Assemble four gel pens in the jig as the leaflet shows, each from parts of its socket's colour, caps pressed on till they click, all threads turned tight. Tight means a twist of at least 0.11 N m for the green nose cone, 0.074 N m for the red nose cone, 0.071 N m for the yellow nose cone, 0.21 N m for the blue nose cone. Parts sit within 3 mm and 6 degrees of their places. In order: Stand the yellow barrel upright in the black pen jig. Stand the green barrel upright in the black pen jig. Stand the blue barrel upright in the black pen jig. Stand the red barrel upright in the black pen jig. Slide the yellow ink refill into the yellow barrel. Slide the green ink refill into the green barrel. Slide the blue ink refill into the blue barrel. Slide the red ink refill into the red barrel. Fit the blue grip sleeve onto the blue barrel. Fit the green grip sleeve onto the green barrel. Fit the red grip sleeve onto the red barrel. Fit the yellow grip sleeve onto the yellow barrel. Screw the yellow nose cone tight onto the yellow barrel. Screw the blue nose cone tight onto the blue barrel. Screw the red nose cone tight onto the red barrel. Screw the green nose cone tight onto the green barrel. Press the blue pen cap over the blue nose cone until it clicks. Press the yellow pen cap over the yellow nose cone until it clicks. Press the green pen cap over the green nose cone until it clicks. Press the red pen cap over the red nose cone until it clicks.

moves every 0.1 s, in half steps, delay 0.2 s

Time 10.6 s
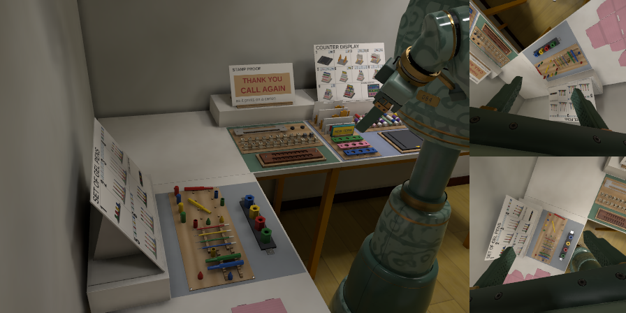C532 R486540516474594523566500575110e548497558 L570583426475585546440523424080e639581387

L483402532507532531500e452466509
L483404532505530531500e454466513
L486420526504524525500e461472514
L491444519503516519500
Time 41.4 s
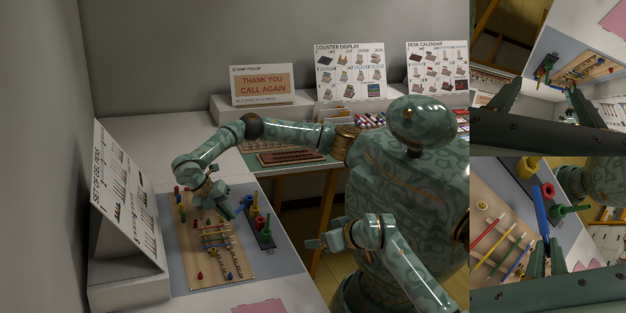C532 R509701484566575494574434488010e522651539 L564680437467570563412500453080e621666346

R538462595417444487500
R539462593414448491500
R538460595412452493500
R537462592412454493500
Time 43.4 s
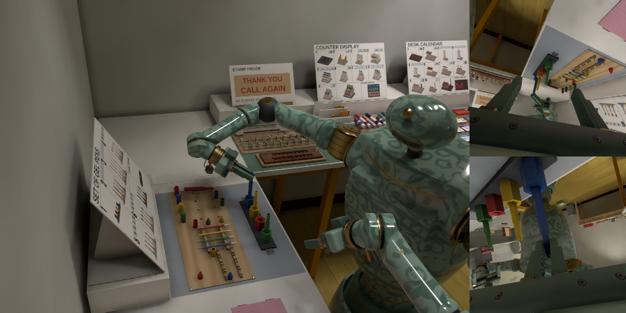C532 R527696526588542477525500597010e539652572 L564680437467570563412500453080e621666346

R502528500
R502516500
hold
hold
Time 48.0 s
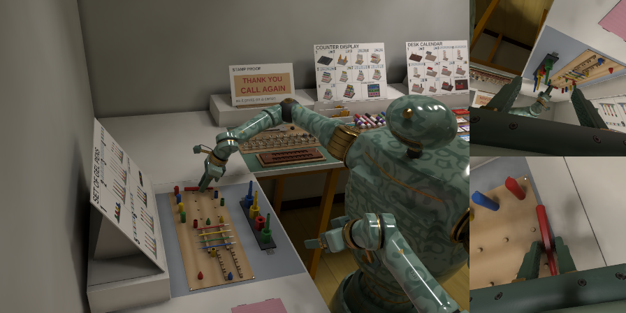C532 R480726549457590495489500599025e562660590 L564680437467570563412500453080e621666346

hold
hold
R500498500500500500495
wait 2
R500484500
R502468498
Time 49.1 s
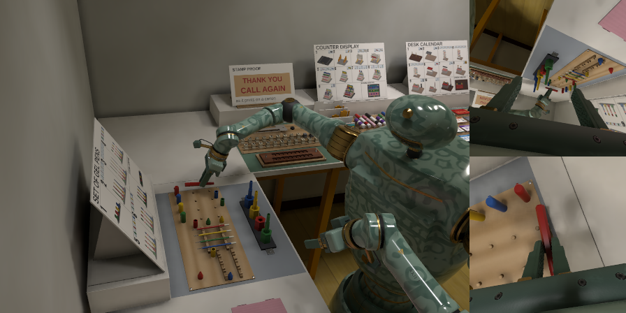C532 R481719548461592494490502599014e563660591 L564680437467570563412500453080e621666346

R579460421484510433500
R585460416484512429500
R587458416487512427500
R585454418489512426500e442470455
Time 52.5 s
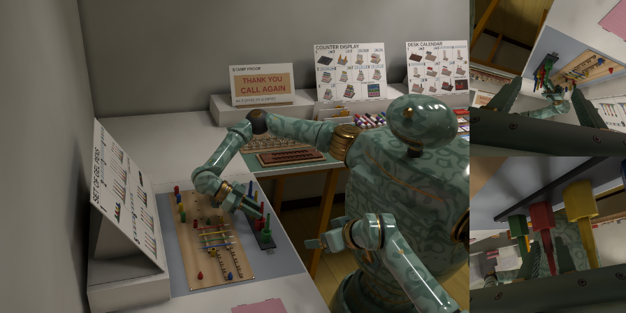C532 R533711497588543477525500597024e530657558 L564680437467570563412500453080e621666346

R502478500
R500458500
R500438500
R502428500
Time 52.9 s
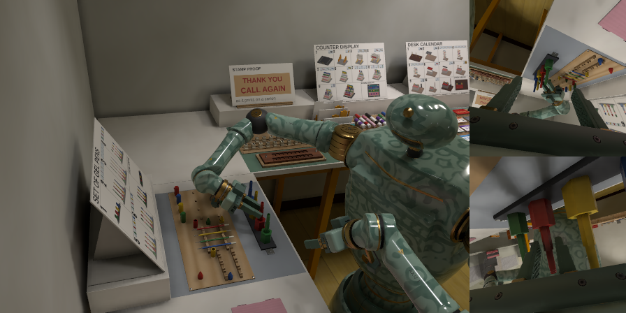C532 R533709497588543477525500597024e530656559 L564680437467570563412500453080e621666346

R502424502
R498428500502500500500
R494436499510504500500
R486452496522508499492
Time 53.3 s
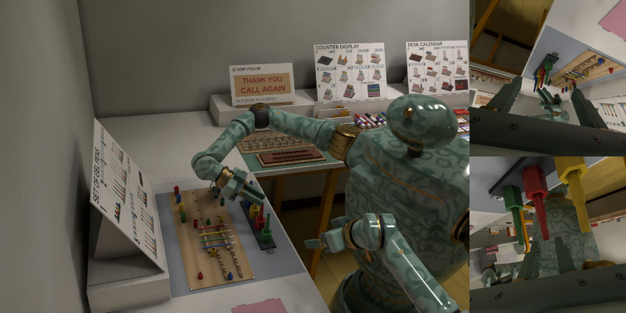C532 R533695497587543477525500597024e532652562 L564680437467570563412500453080e621666346

R477470492536514499500
R465490489555524500500e484474469
R455510487570532503500
R447524486578538506500
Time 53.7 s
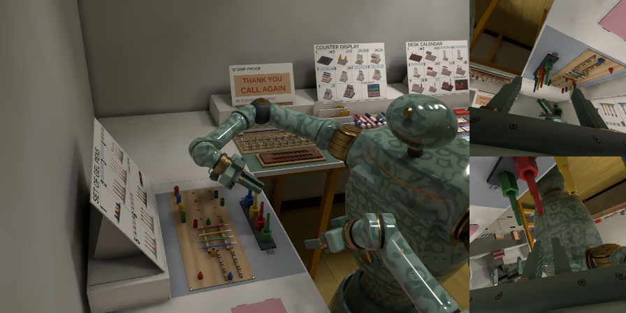C532 R530685497586547479531486594016e531648561 L564680437467570563412500453080e621666346

R444532485582544508500
R442534485583550511500
R442536485583554513500
R442536485579558514500
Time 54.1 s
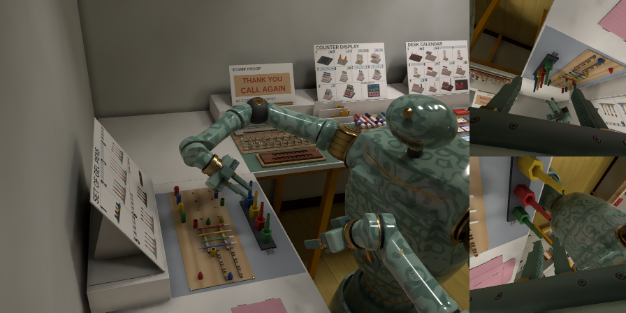C532 R519689494579560486554443562016e527644551 L564680437467570563412500453080e621666346

R442536485576560518500
R440534485574562519500
R440536483570566521500
R440536485567568524500
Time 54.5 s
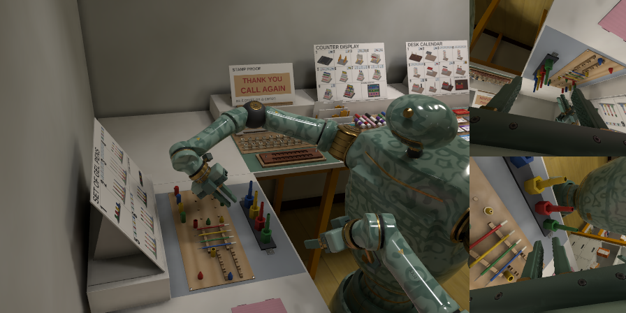C532 R507696490568573494573432496016e523642540 L564680437467570563412500453080e621666346

R440536485565570526500
R438534485561572527500
R438534485556576529500
R449536488546564527500
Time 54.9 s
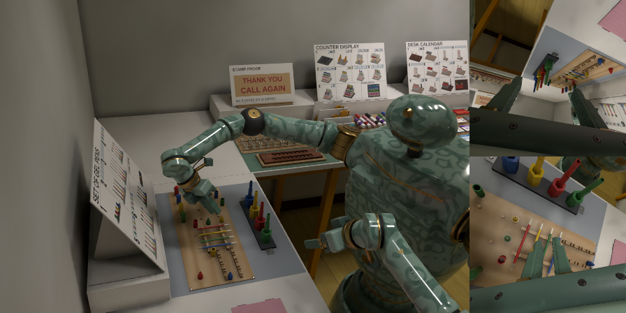C532 R494703487555584503563461433016e521643527 L564680437467570563412500453080e621666346

R467542491529544521500
R482536495514524512500
R492520499505510505500
hold
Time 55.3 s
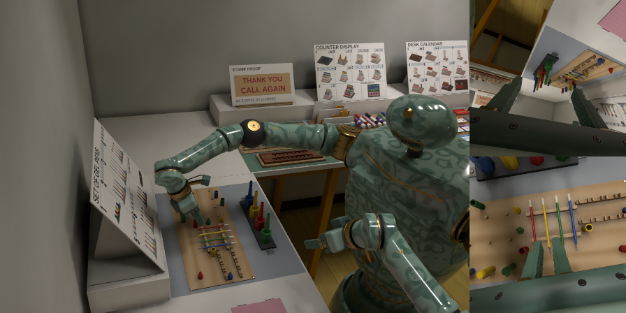C532 R484711484542590510530497405016e520648517 L564680437467570563412500453080e621666346

hold
hold
R502516502
R502536502500498500500
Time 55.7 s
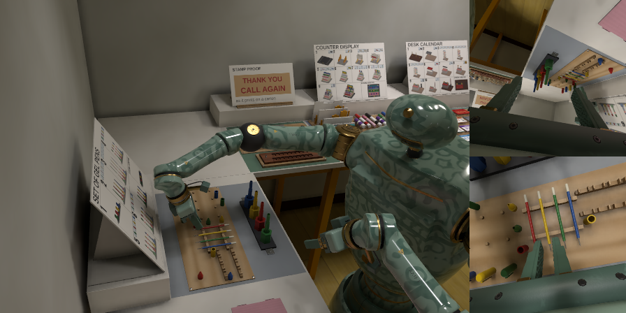C532 R482713484541591511525500403016e520649515 L564680437467570563412500453080e621666346

R502550502
R500550500
R502538500
R500522500
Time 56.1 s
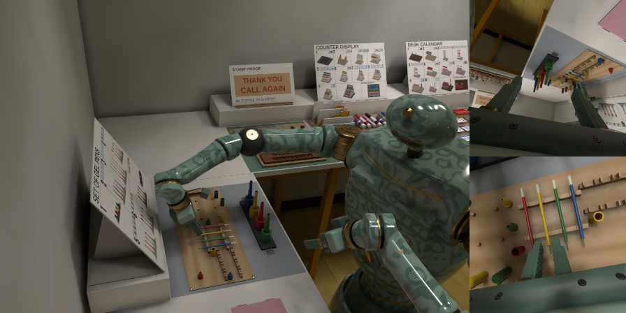C532 R483721484541591511526500403016e520653515 L564680437467570563412500453080e621666346

R500508500
hold
hold
hold
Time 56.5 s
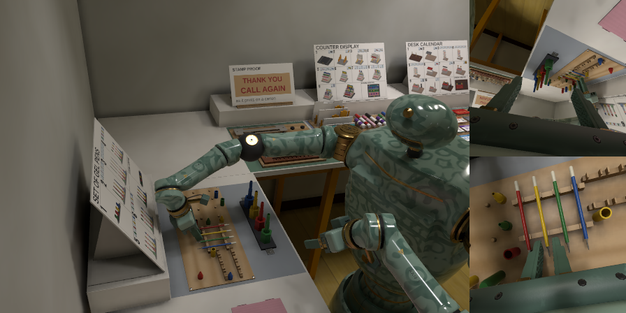C532 R482725484541591511526500403016e520657513 L564680437467570563412500453080e621666346

R502498502500500500484
hold
R500498500
hold
hold
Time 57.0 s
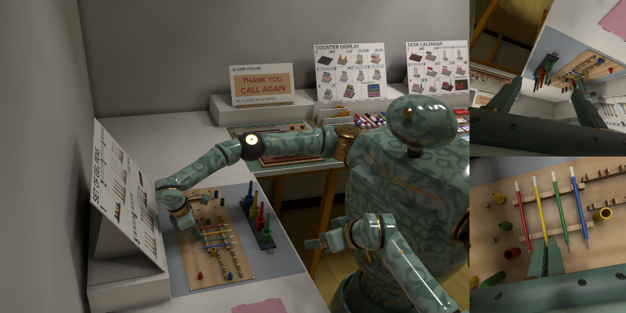C532 R483725484541591511526500403005e520657514 L564680437467570563412500453080e621666346

hold
R502486500
R502468502
R507448505494492497500
R517436509485482492500
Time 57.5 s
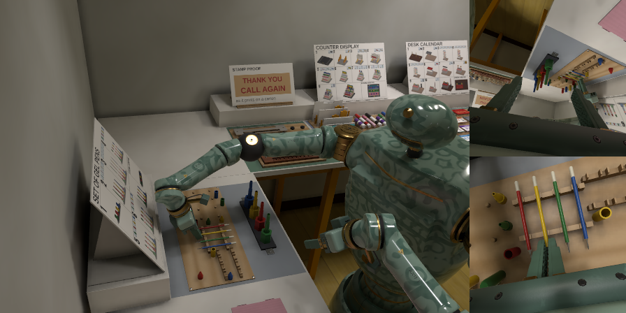C532 R482725484541591511526500403005e520656513 L564680437467570563412500453080e621666346

R534430517470462483500
R549432526455444477500e506452568
R558434533443434475500
R562434534437432476500
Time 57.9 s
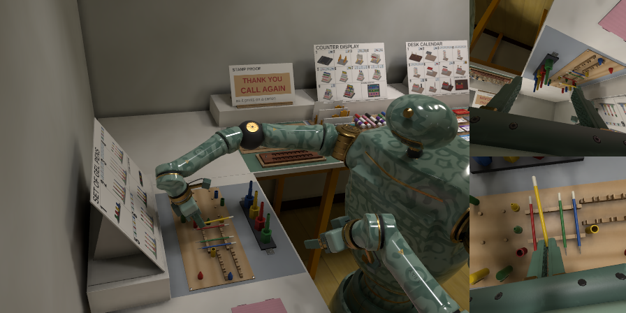C532 R486713486544589507539488409005e520648521 L564680437467570563412500453080e621666346

R562434534432432480500
R562432534430434481500
R562432534427436485500
R560432533423440486500
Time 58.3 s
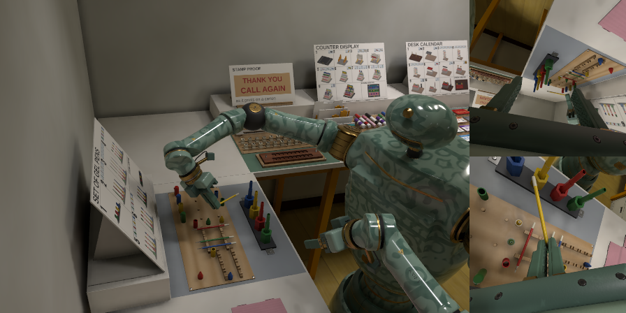C532 R498699493557582494570448451005e523641539 L564680437467570563412500453080e621666346

R560432533421442490500
R560432533418446494500
R560432533417448498500
R559432535415452501500
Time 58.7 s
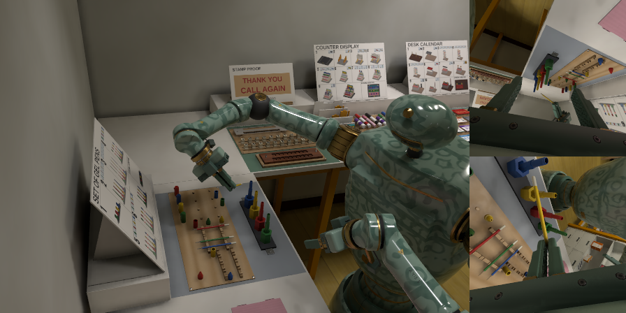C532 R510685500570569481572433517005e529640554 L564680437467570563412500453080e621666346

R560430533413456503500
R558436533414460505500
R548456529424468507500
R535482521443478506500
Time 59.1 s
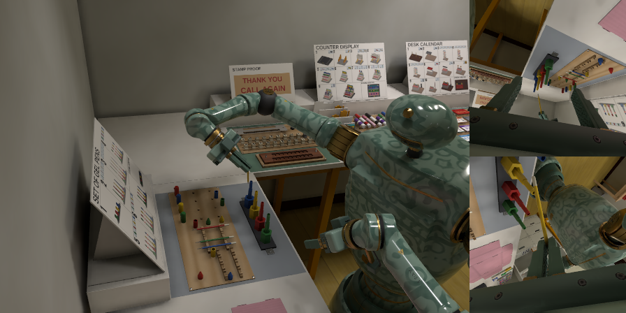C532 R522672507578554469556462574005e537642568 L564680437467570563412500453080e621666346

R521508511467488501500
R508524503488496500500
R502520500
hold
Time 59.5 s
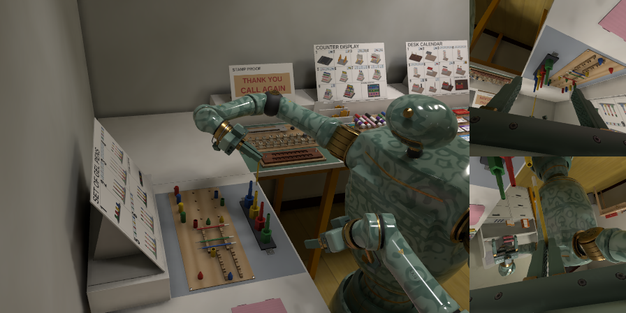C532 R530667512582543462542499591005e543647575 L564680437467570563412500453080e621666346

hold
R500500500
hold
R502504500
R502510500
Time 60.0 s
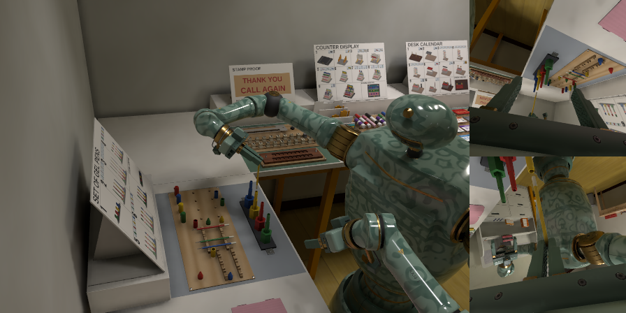C532 R530670512582542462542500591005e543647576 L564680437467570563412500453080e621666346

R502514498
R500514498
R500510500
R502506500
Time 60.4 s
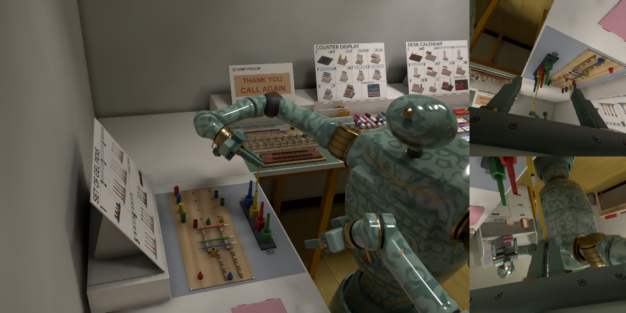C532 R530672511582542462542500591005e543648576 L564680437467570563412500453080e621666346

R502504500
hold
hold
hold
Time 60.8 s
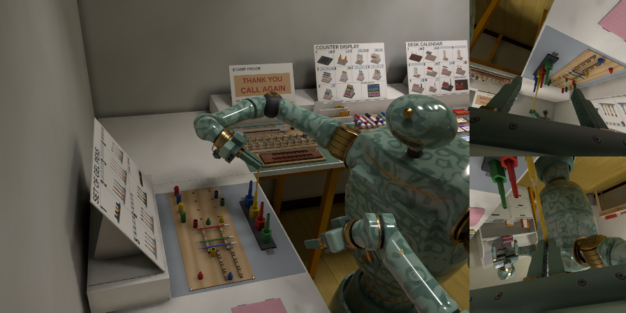C532 R530673511582542462542500591005e543648576 L564680437467570563412500453080e621666346

R502508500
R502522500
R500538500
R500552502
R500558502e496504497
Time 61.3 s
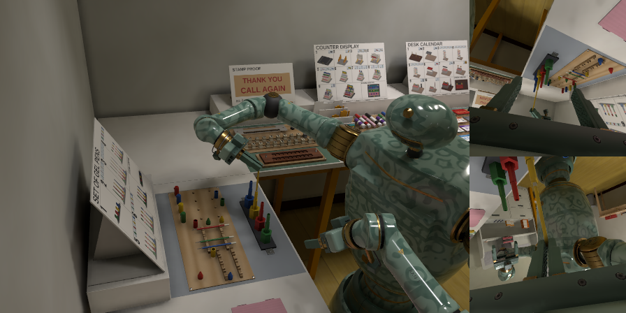C532 R530676511582542462542500591005e543649576 L564680437467570563412500453080e621666346

R502560500e495504495
R502556500500500502500e493506493
R502554500
R500538500
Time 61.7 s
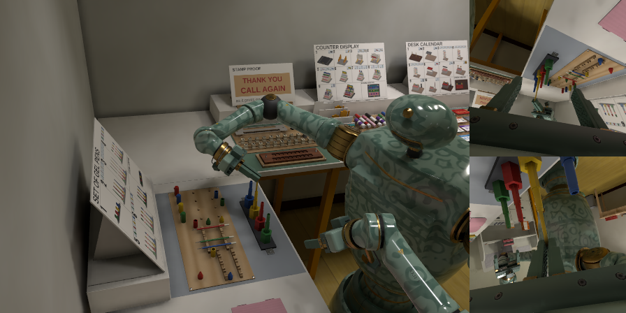C532 R530687511582542462542500591005e542650575 L564680437467570563412500453080e621666346

R500524500
hold
hold
hold
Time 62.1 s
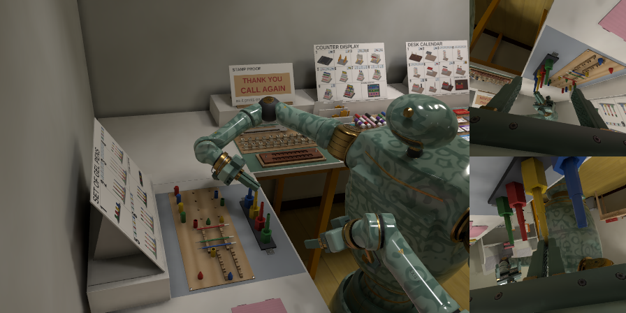C532 R530696511582542462542501591005e541652574 L564680437467570563412500453080e621666346

R502498500500500500510
hold
hold
hold
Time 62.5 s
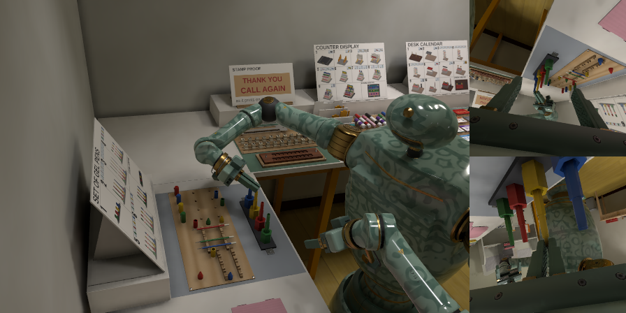C532 R530696511582542462542501591015e541652574 L564680437467570563412500453080e621666346

hold
hold
R500492500
R500476500
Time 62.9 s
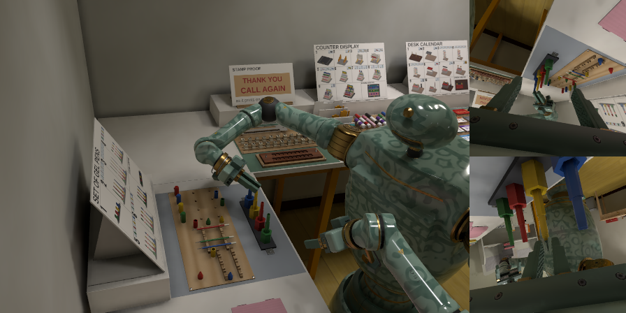C532 R530696511582542462542501591015e541652574 L564680437467570563412500453080e621666346

R498460500504502501500
R497448495510504500500
R486458486527510496500
R469484475552518492500
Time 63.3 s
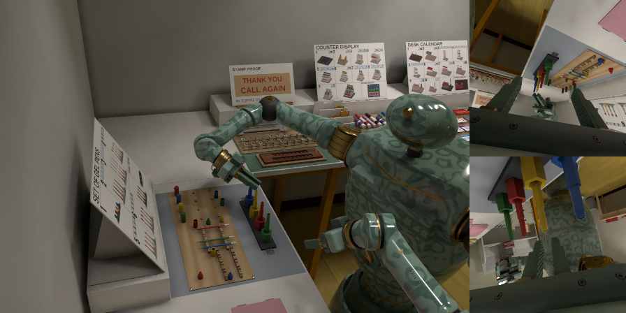C532 R530692511582543462543500591015e541651574 L564680437467570563412500453080e621666346

R455510465574530491500
R448526458586538493500e453472434
R444532455590546495500e454468426
R442534455589550499500e459472423
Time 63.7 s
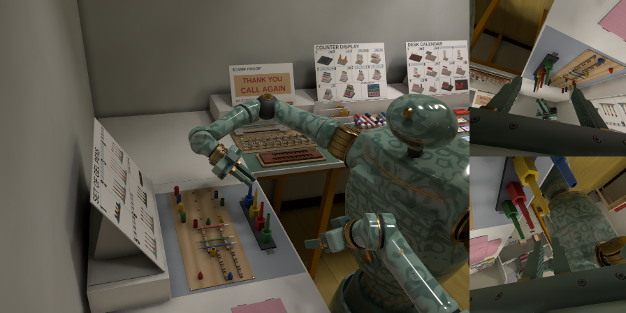C532 R524688506579552467553468579015e537647568 L564680437467570563412500453080e621666346

R442534455587554503500e463484424
R442536455586558505500e466488418
R440536455584562509500
R440534457581564514500e474500417
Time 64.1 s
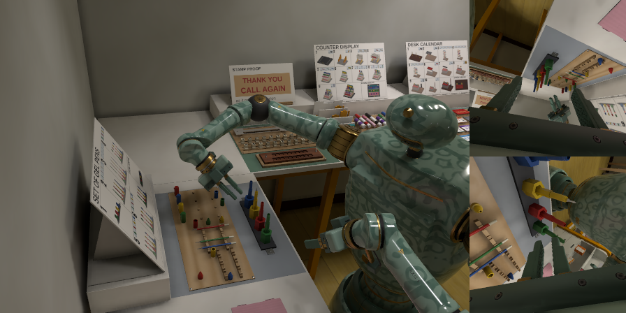C532 R512695497571568480571433522015e528642552 L564680437467570563412500453080e621666346

R440534457576566518500e480508418
R440534457572570519500e483512412
R440534455569574523500
R440534457567576528500
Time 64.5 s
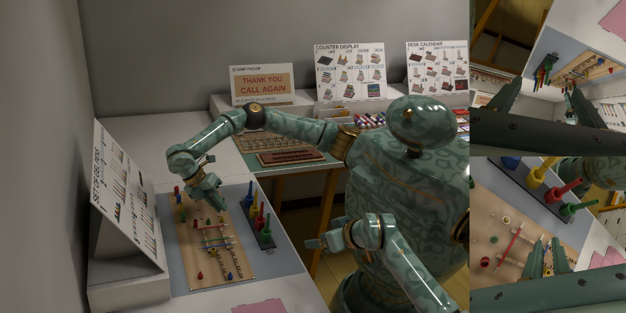C532 R499702488559581495569447451015e522642534 L564680437467570563412500453080e621666346

R447536462555564526500
R463540474535544519500
R480536487518526513500
hold
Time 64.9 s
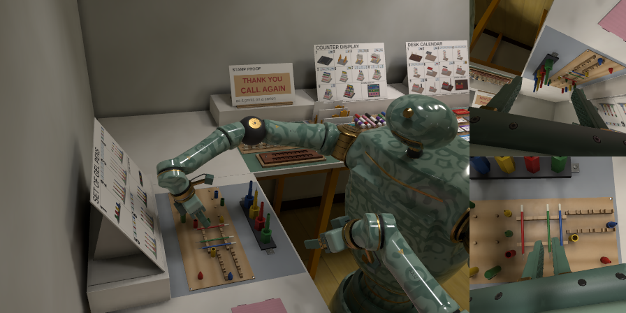C532 R487709479545589508536490407015e521645514 L564680437467570563412500453080e621666346

R498504500
hold
hold
hold
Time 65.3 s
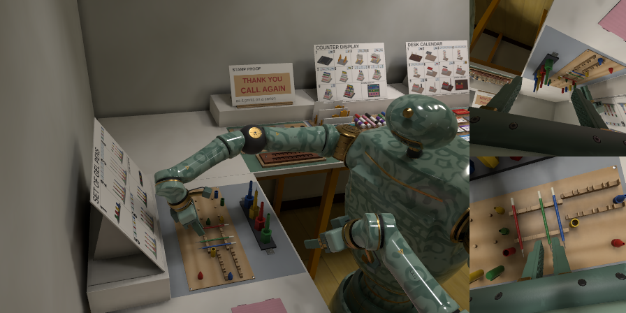C532 R484713477541591510526500403015e521648510 L564680437467570563412500453080e621666346

R502516502502500500500
R502536502
R502550502
R502548502
R502536500
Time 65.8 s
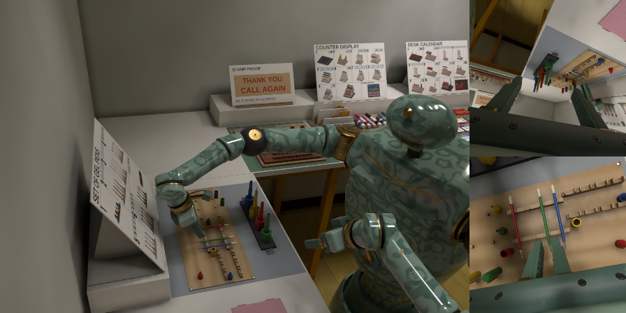C532 R484717477541591511526500403015e521651509 L564680437467570563412500453080e621666346

R500522500
hold
hold
hold
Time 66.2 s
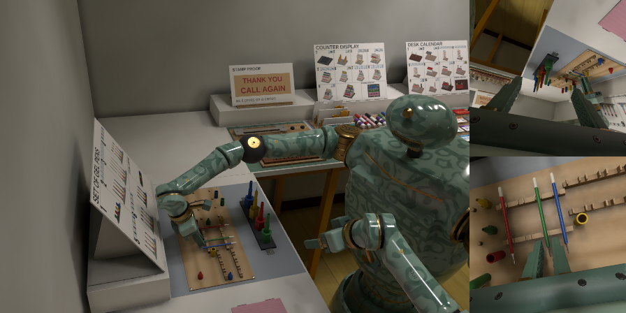C532 R484725477541591511526500403015e521656508 L564680437467570563412500453080e621666346

R502498500500500500485
hold
hold
hold
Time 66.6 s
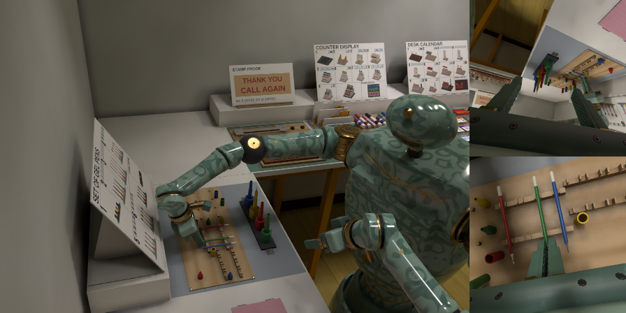C532 R484725477541591511526500403005e521656508 L564680437467570563412500453080e621666346

hold
R500500500
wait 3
R500484500
R502468500
